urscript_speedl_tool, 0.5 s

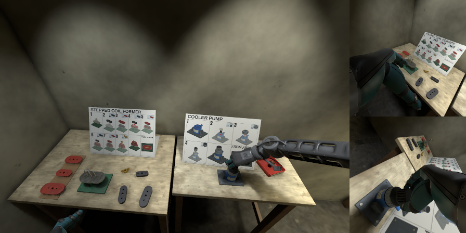R 307 681 461, -4 94 35, -99 1 -13, 31, tips 15 21 124, 23 68 125, 6 67 125, -11 43 56. L -214 469 127, 30 78 55, 86 4 -51, 96, tips 15 12 123, 21 -106 124, 4 -106 125, -13 -107 122. Base. Camera 798, 0 62 79, 100 0 0

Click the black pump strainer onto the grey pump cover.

speedl(in_tool([0.010, 0.000, 0.005, 0.01, -0.30, 0.00]), a=5) # right
rq_move(211) # right
set_thumb([0.000, 0.000, 0.000]) # right
set_index([0.000, 0.000, 0.000]) # right
set_middle([0.000, 0.000, 0.000]) # right
set_ring([0.000, 0.000, 0.000]) # right
speedl(in_tool([0.000, 0.000, 0.000, 0.00, 0.00, 0.00]), a=5) # left
rq_move(0) # left
set_thumb([0.000, 0.000, 0.000]) # left
set_index([0.000, 0.000, 0.000]) # left
set_middle([0.000, 0.000, 0.000]) # left
set_ring([0.000, 0.000, 0.000]) # left
set_base([0.000, 0.000, 0.000])
